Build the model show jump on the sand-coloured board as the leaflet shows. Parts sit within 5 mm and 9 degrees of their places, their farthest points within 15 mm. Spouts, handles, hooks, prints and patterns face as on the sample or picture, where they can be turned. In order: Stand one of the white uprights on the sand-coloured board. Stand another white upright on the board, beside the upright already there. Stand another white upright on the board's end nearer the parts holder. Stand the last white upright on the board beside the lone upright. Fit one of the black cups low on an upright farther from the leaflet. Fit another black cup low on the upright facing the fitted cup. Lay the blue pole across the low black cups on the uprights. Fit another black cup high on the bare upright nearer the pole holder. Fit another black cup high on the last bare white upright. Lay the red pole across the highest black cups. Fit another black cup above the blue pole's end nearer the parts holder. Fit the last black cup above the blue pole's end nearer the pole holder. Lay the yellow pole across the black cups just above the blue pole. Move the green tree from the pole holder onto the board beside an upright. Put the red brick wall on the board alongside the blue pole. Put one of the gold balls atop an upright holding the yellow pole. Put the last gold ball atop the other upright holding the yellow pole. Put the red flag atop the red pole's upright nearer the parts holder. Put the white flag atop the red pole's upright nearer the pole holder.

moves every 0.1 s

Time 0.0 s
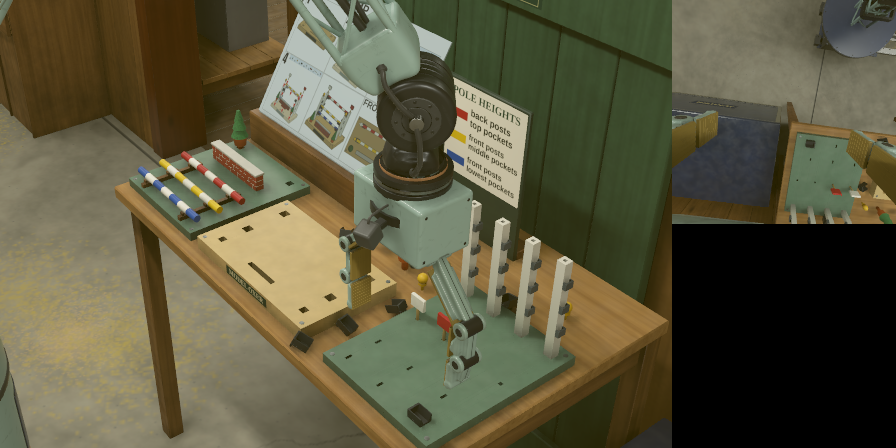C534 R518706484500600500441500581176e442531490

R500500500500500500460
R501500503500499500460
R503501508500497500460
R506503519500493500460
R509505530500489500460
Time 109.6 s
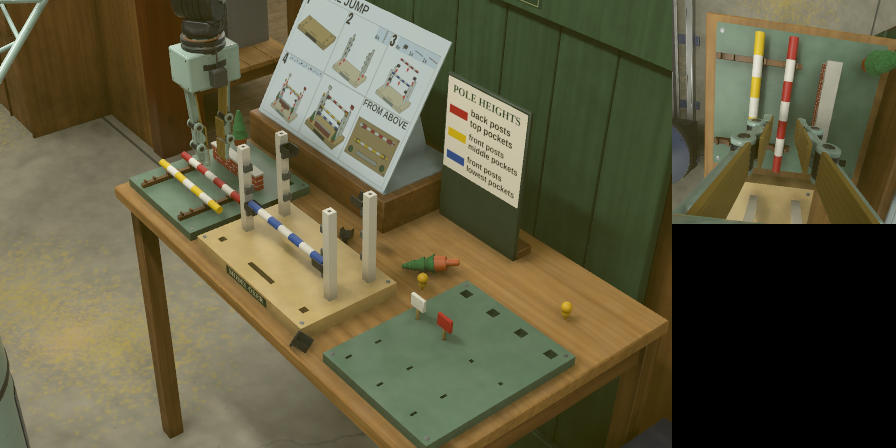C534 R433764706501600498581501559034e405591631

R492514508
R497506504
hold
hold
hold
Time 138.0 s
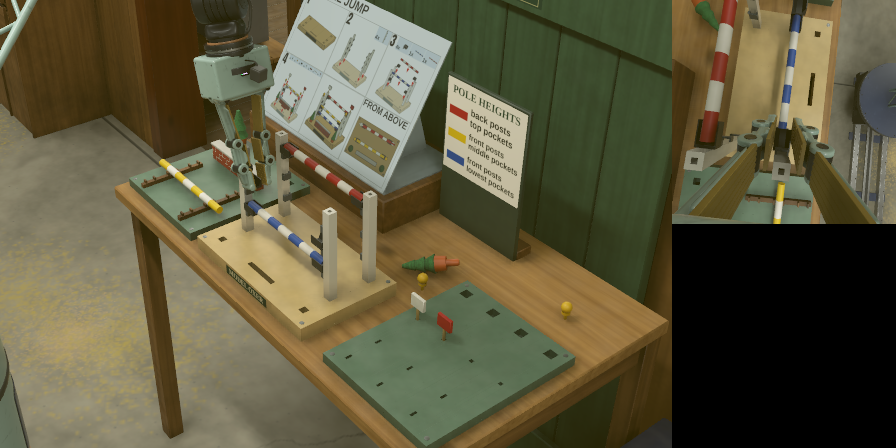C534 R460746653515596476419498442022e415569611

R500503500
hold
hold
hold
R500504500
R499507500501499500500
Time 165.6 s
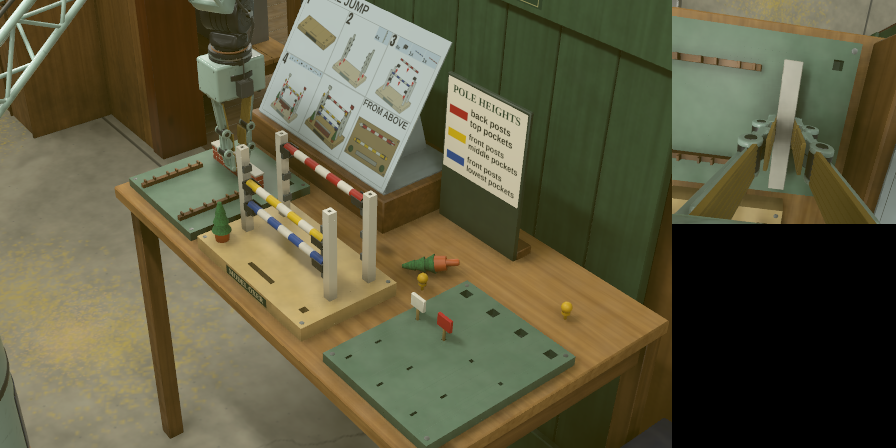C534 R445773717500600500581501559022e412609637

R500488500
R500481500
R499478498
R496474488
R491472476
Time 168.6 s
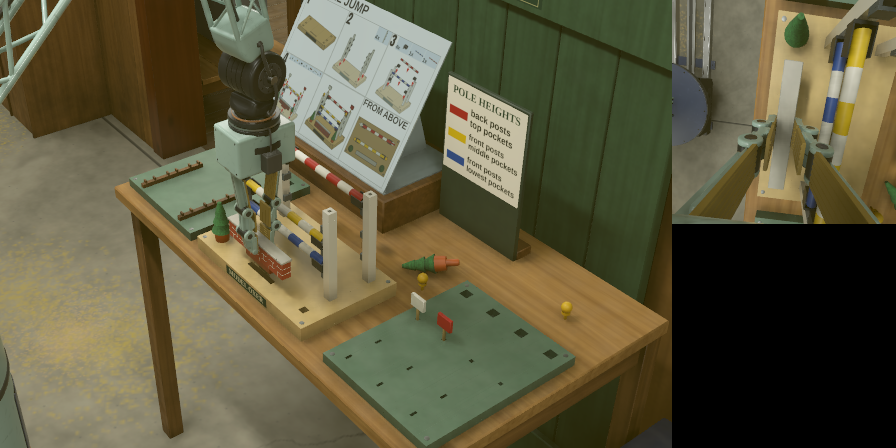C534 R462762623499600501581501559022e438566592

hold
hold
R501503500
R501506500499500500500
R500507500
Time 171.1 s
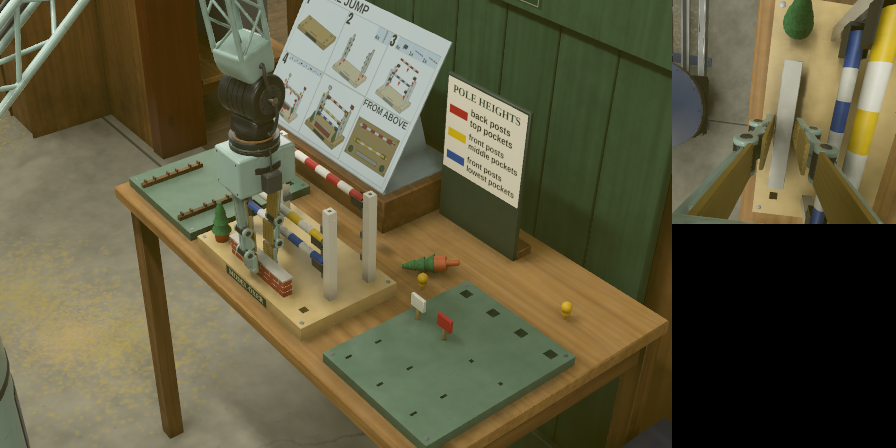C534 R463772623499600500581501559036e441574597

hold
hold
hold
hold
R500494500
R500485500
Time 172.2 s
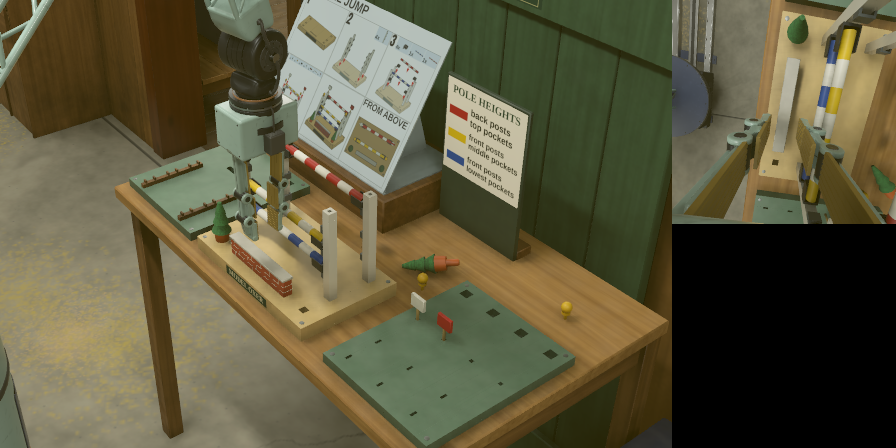C534 R465748619500600500579500562041e434557585

R524461492495492500500
R535467499493490499500
R543472504492488497500
R546476508491486495500
R548478510491486494500
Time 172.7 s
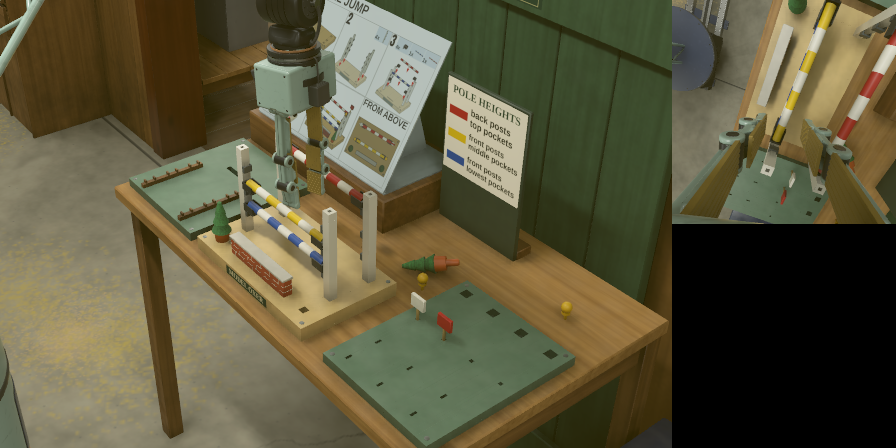C534 R486731619505599489563506577053e433551578

R549480511492487494500
R549482510493487494500
R550484505495488494500
R551486500497490495500
R548492495500492497500
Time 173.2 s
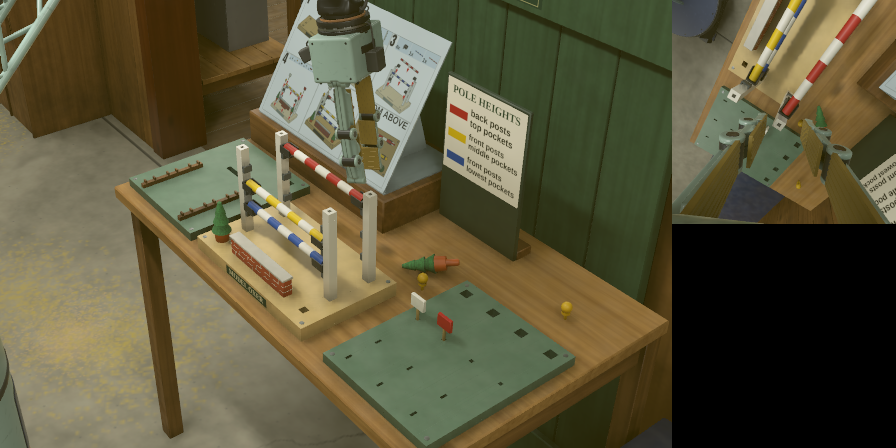C534 R513721622514597482546509588053e439556579

R544500493501494499500
R539514496500494498500
R535528503498493496500
R528540510496493494500
R523545514495492493500
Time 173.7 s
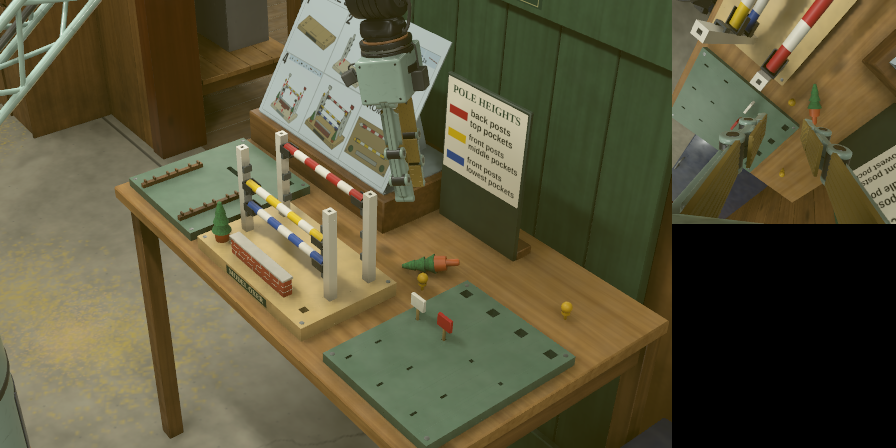C534 R532734622518596481535512593053e451568581

R518548517496492492500
R516549519496492491500
R515549519496492490500
R515549518497492491500
R513543516497492492500
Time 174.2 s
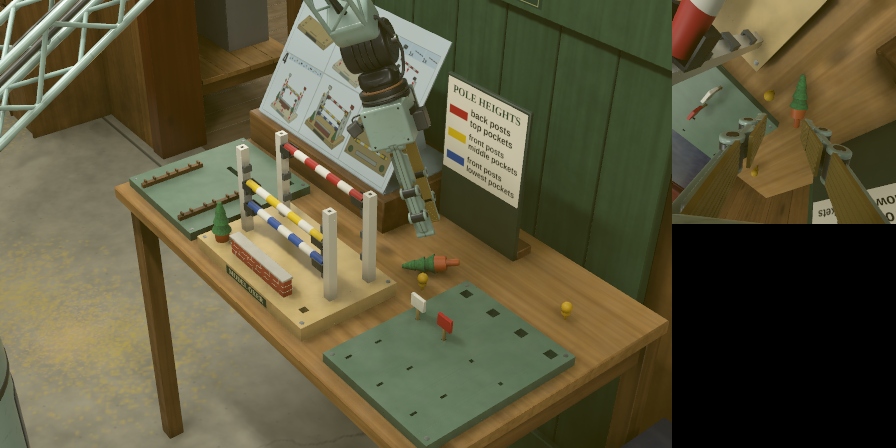C534 R541759631533591476524517596053e457590596

R511536513498493493500
R507525511500495494500
R504516507500497496500
R501508503
hold
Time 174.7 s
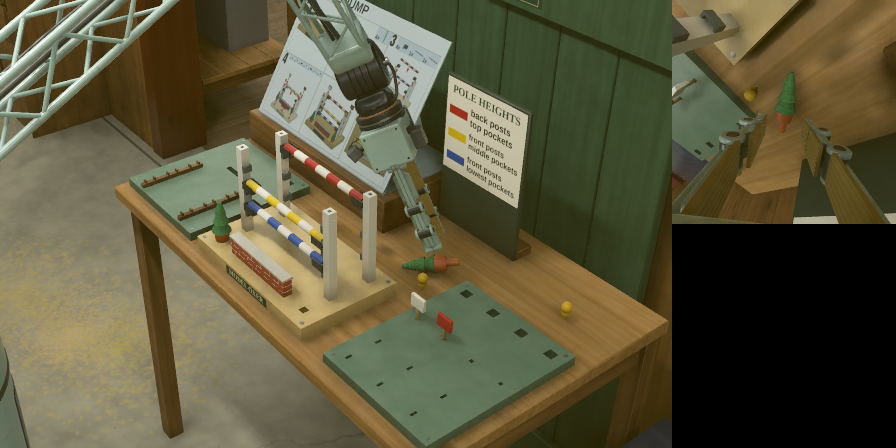C534 R544769635540589476519518597053e459601603

R500501500501500499500
hold
hold
R500504499
R500509498
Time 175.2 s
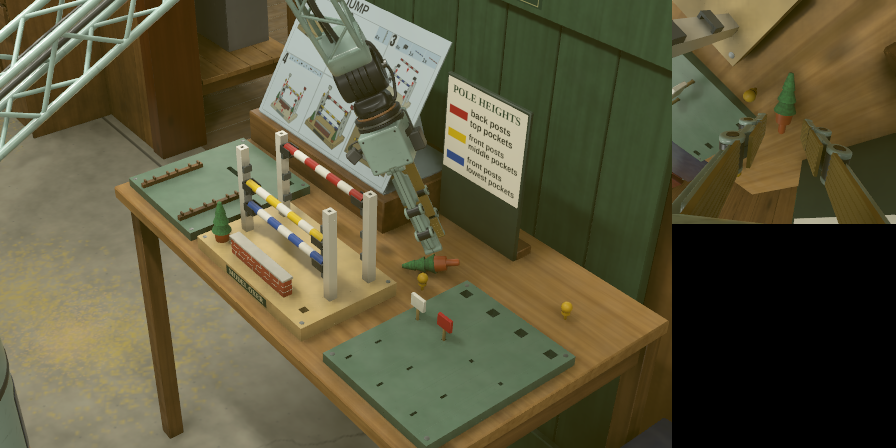C534 R544770635540589477519517597053e459602603

R500517497500501500500
R500521496
R501520497500501500500
R502515497
R502511497
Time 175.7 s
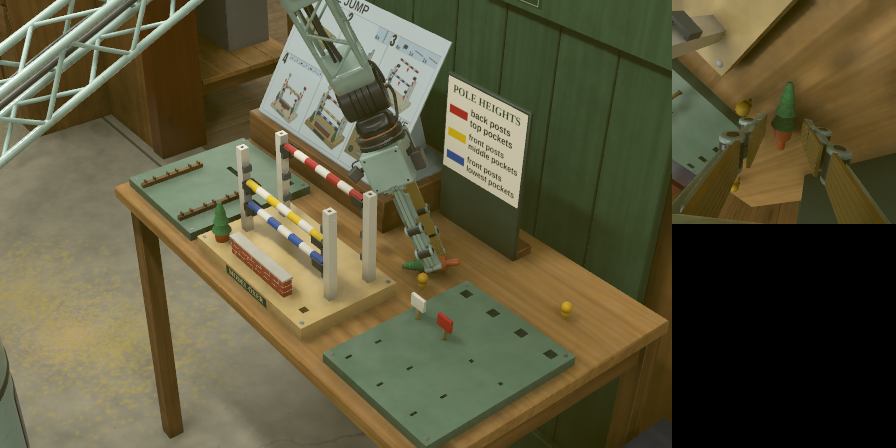C534 R544780633540589476521517596053e461609604

R503508498
hold
hold
R500500500500500500460
R500500500500500500460
R500500500500500500460
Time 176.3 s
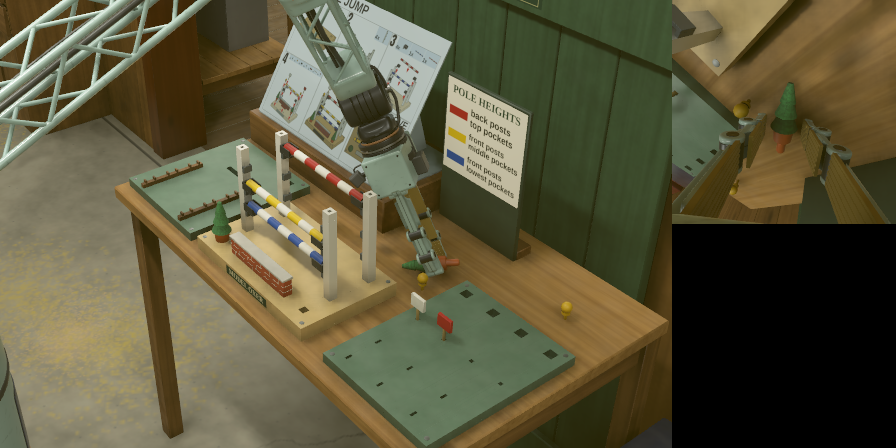C534 R545781633540589476521517596052e462610604

hold
R500500500500500500460
R500501500500500500490
R500501500500500500490
R500501500500500500490
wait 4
R500494500
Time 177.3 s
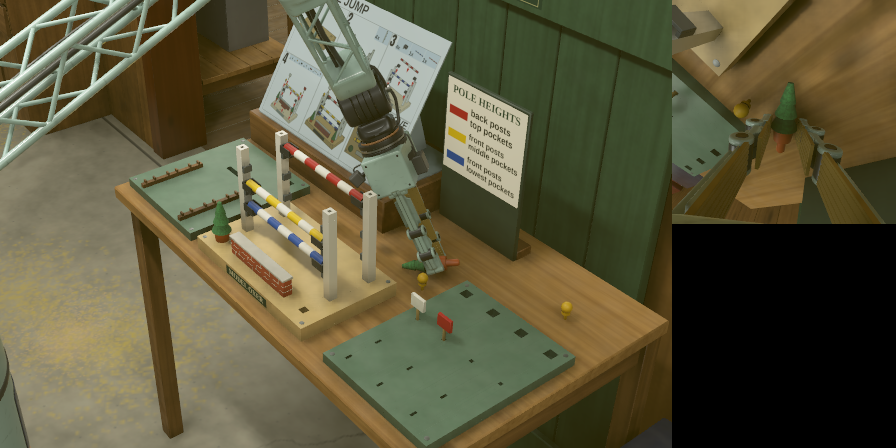C534 R545781633540588476521517596037e462610604

R500486500
R500475498501501502500
R500468494501502505500
R500463488502505510500
R500460484503508514500
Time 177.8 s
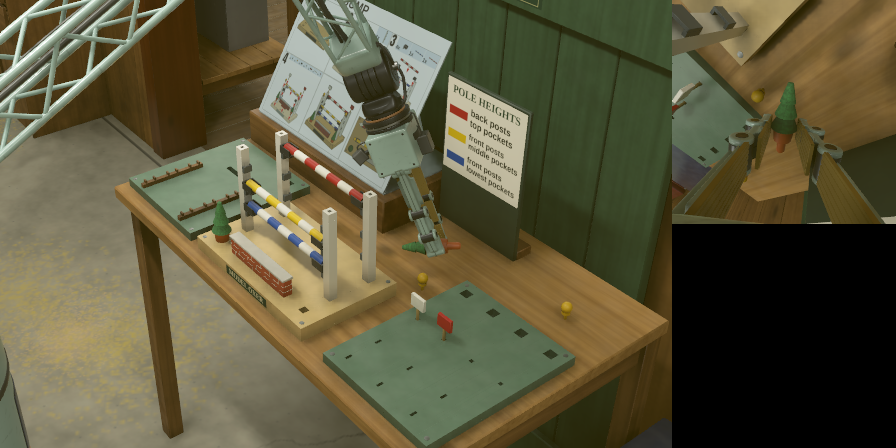C534 R545767630534591477523516596037e462599598

R501457480504509517500
R500453477506510519500
R498449475508511521500
R494450472509512523500
R486457466511513524500
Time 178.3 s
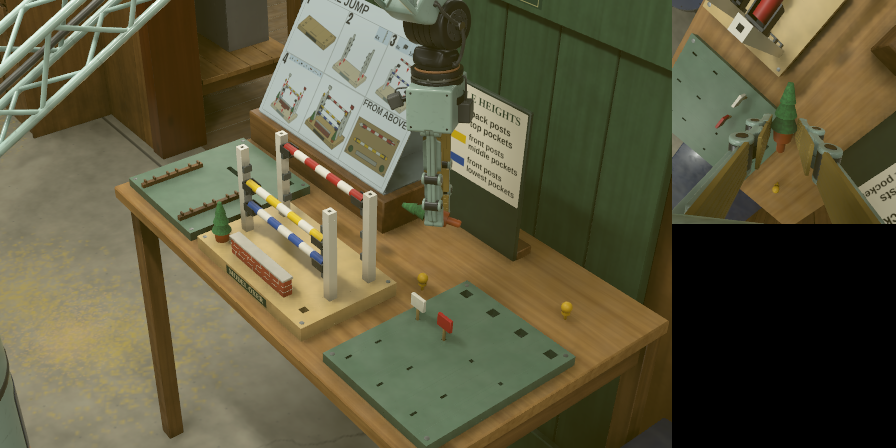C534 R543742618499599485535514592037e469584577

R475468459513514525500
R466479454514515524500
R462490453514514523500
R459496453514513522500
R458499452515513521500
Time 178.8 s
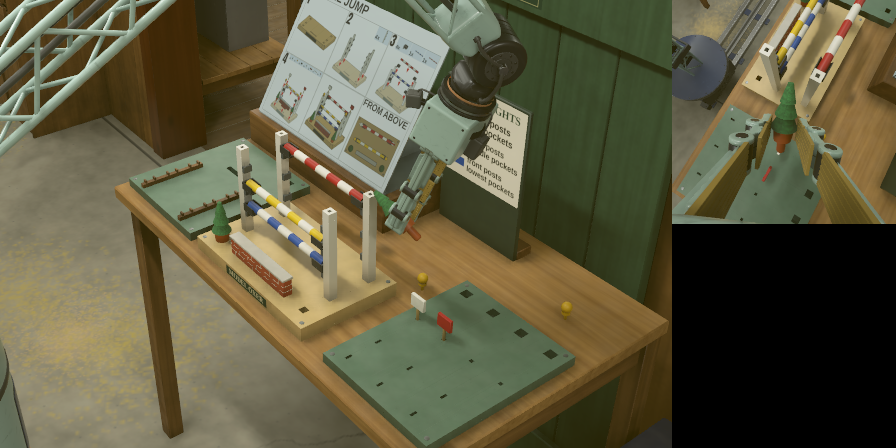C534 R525732594463592515554508584037e477573548

R458499454516513520500
R459501457516513518500
R460508467516513518500
R460517482518513518500
R465527498519513517500
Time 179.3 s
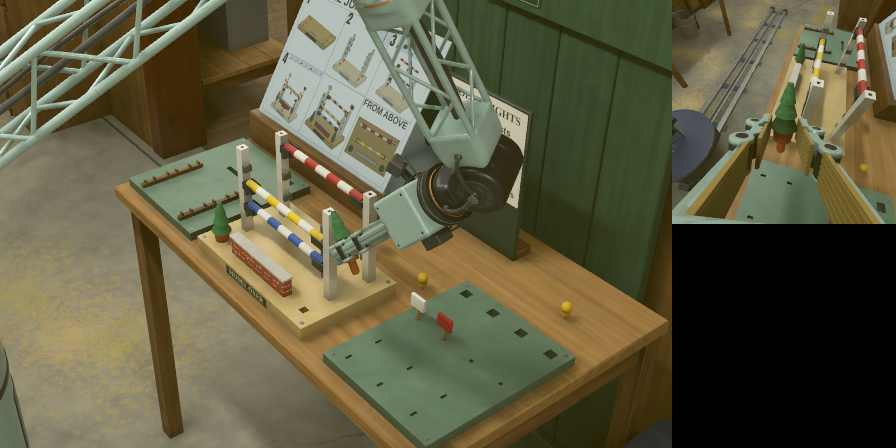C534 R502735576447567552572503569037e488577521

R470534513518513515500
R474537521517513513500
R477537525516512510500
R480535524516512508500
R484533521513510506500
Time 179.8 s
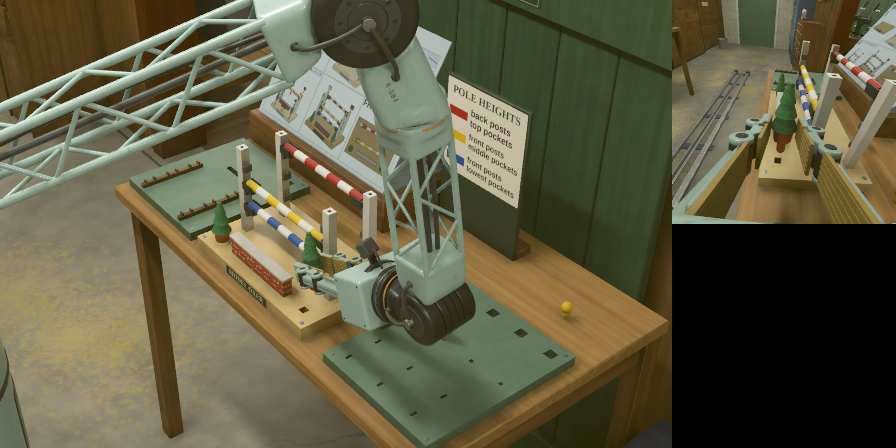C534 R488754587451534580585501552037e505609516

R488532515509508505500
R492527509505505503500
R497520503
R499511500
R500504500
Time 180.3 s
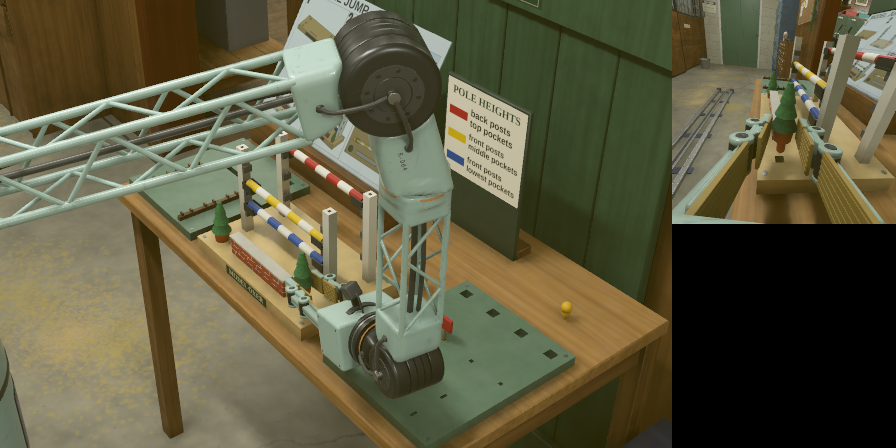C534 R485766591456524586589501546037e512628517

hold
R500500500500500500500
hold
hold
R500502500
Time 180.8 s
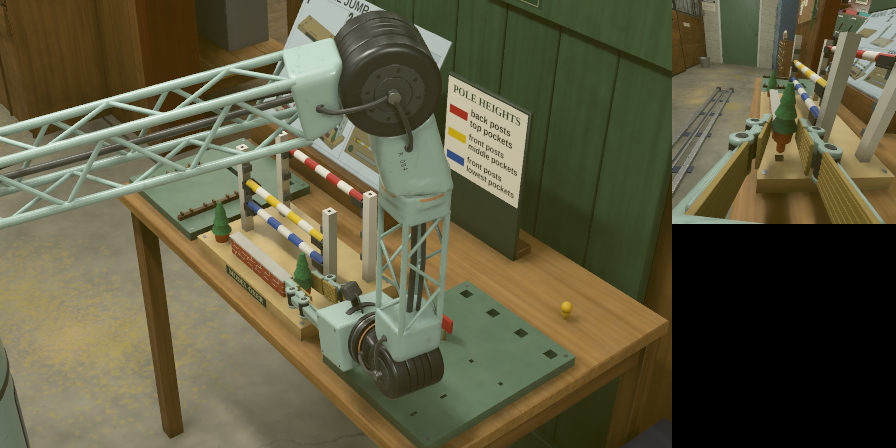C534 R485766591456524586589501546037e512628517

R500504500
R500506500501500499500
R500507500
R500507500
R500506500
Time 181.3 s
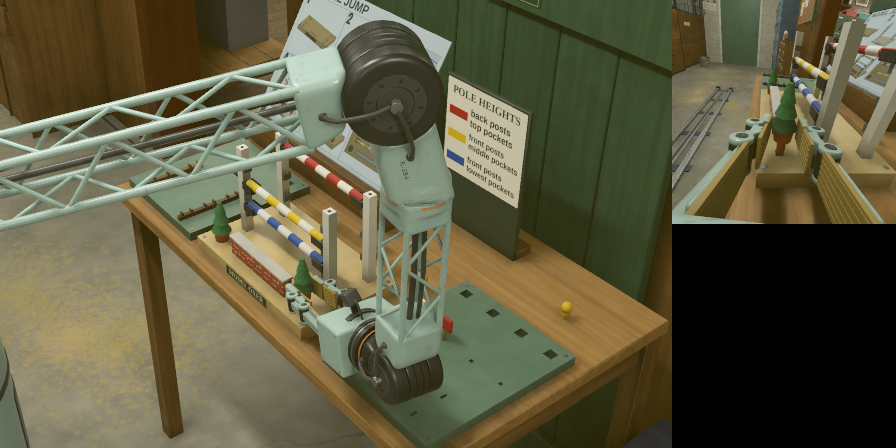C534 R485769591456524586589499546037e512632517

R500505500
R500505500
hold
hold
hold
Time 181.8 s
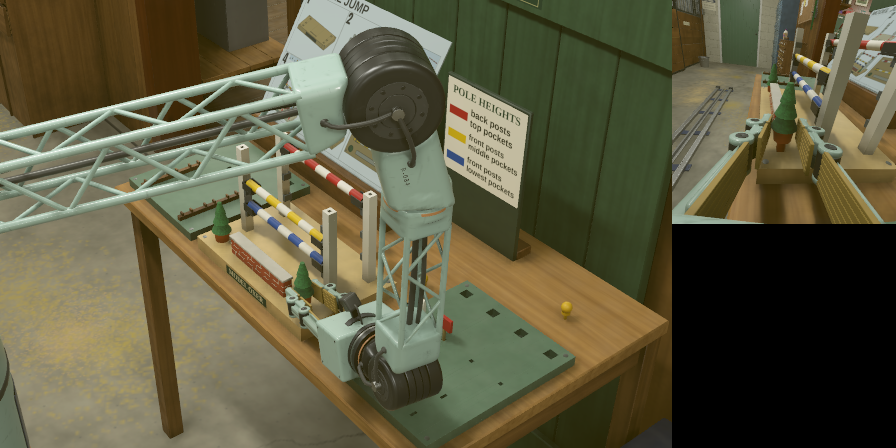C534 R485771591456524587589499546037e513633517

R500503501
R500505501
R500507500
R500509500
R500510501
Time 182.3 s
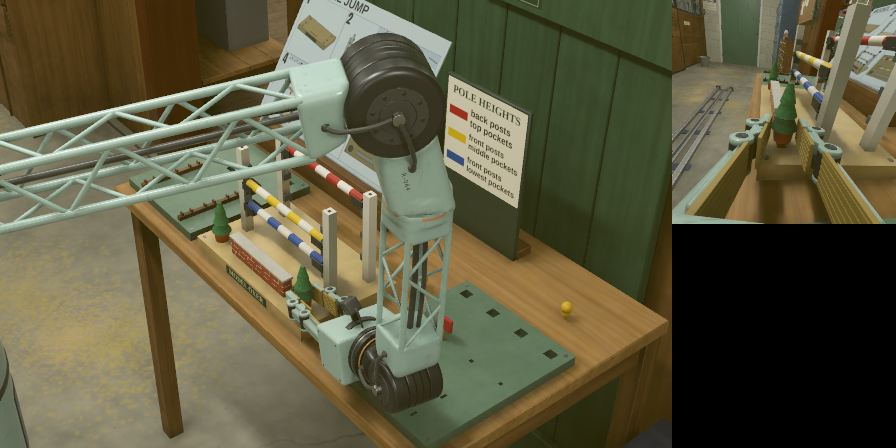C534 R485774591456524586589499546037e513636517

R500510501
R500508500
R500507500
hold
R500504501
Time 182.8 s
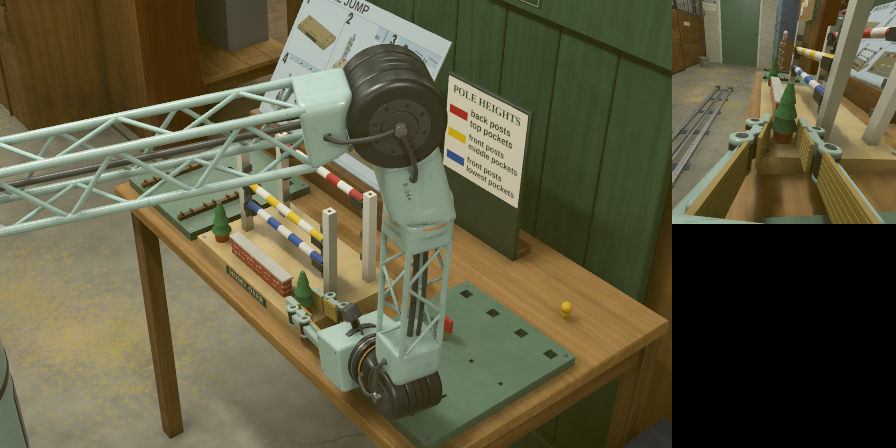C534 R485776591456523587589500546037e514639517

hold
hold
R500502500499500500513
R500501500499500500519
hold
hold
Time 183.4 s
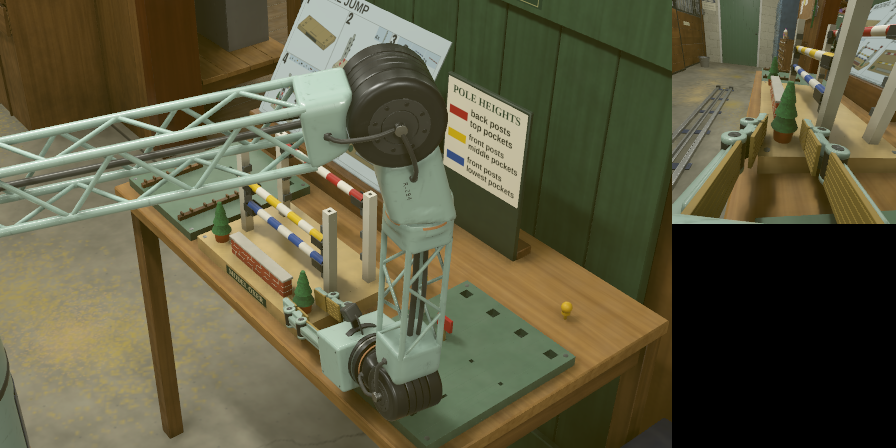C534 R485777591456524586589500546056e514639517

hold
R500499500
hold
hold
hold
R503499495
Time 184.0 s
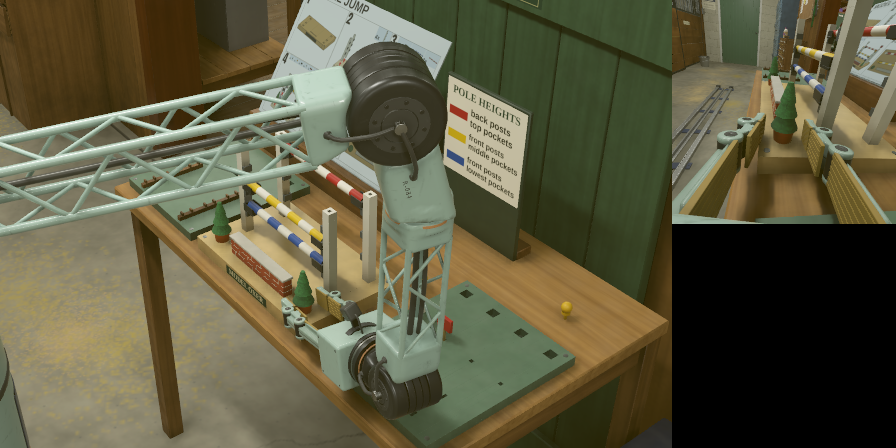C534 R485776591456524586589500546056e514638517

R506497488
R512492478499500499500
R517488471498500498500
R521480470493499496500
R524473474488498494484
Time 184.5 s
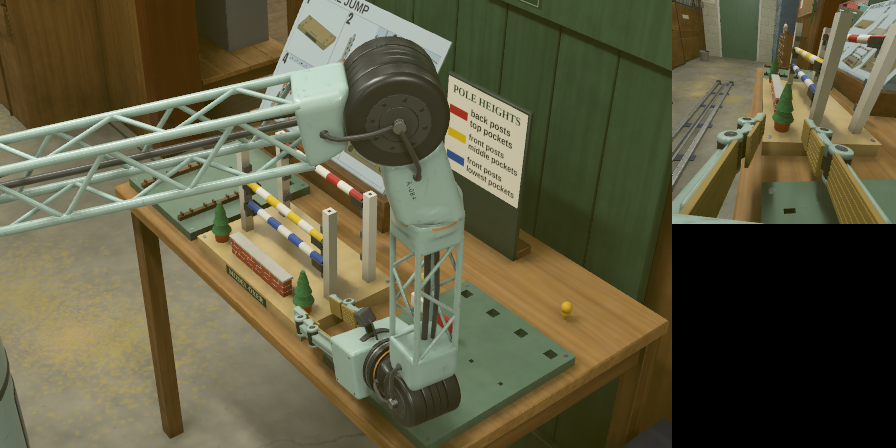C534 R492771579457529585589499545056e513629506

R528471483484497492500
R534475493482497490500
R542482508479497488500
R548488521477497487500
R551495531477497487500
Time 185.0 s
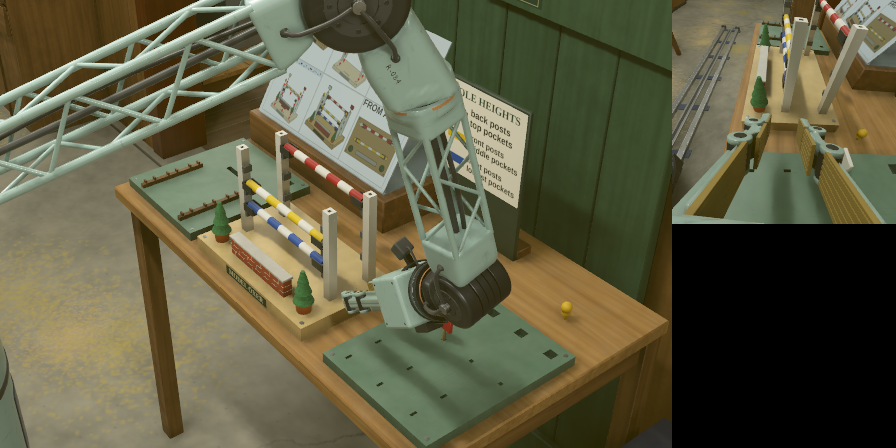C534 R512759578461563568587500550040e500597515

R550499536479498486500
R550500537480499486500
R551501536480499485500
R554503531479499485500
R556505525479499484500
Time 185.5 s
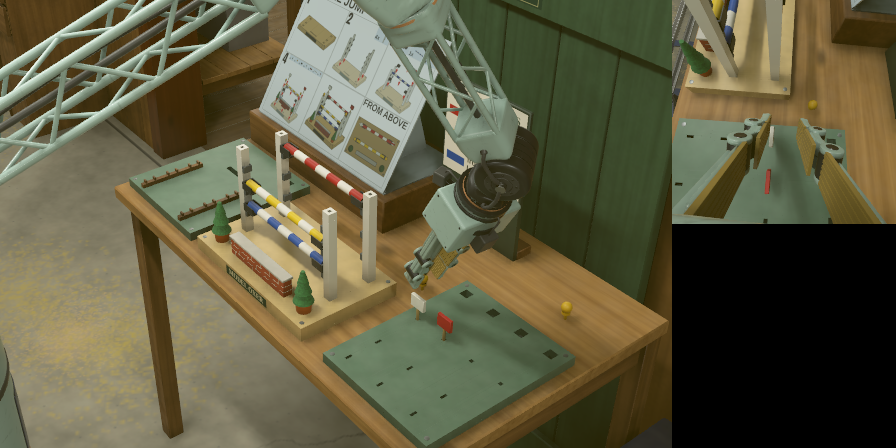C534 R540759594475590536584502554040e492591541

R559508517480499483500
R560510511480499483500
R561512507480499484500
R561513504480499484500
R560513502481498483500
